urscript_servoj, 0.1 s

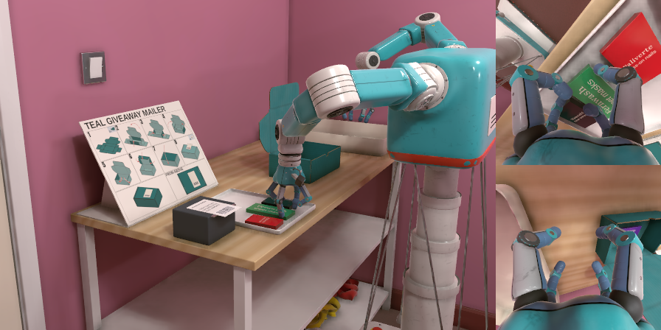R joints 106 83 -111 128 105 -50 13, 372 -258 163, 6 27 -96, 73 65 23, 70, tips 0 -41 123, 41 0 123, 0 42 123, -41 0 123. L joints 46 92 -72 127 76 -63 -40, 311 408 26, 0 1 -100, 0 100 1, 61, tips 0 38 123, 19 0 91, 0 -36 123, -20 0 91. Torso joints 437. Base. Camera -304 1642 535, 50 -82 -27, -86 -52 0
servoj([1.8419, 1.4472, -1.9317, 2.2384, 1.8242, -0.8771, 0.2304]) # right
rq_move(114) # right
set_thumb([0.000, -0.041, 0.123]) # right
set_index([0.041, 0.000, 0.123]) # right
set_middle([0.000, 0.042, 0.123]) # right
set_ring([-0.041, 0.000, 0.123]) # right
servoj([0.7963, 1.6015, -1.2500, 2.2149, 1.3196, -1.1017, -0.6975]) # left
rq_move(132) # left
set_thumb([0.000, 0.038, 0.123]) # left
set_index([0.019, 0.000, 0.091]) # left
set_middle([0.000, -0.036, 0.123]) # left
set_ring([-0.020, 0.000, 0.091]) # left
set_torso([0.437])
set_base([0.000, 0.000, 0.0000])

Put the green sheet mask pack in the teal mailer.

rq_move(113) # right
set_index([0.042, 0.000, 0.123]) # right
servoj([0.7944, 1.5793, -1.2525, 2.1840, 1.3164, -1.0993, -0.7080]) # left
set_thumb([0.000, 0.037, 0.123]) # left
set_index([0.020, 0.000, 0.091]) # left
set_base([0.000, 0.000, 0.0005])
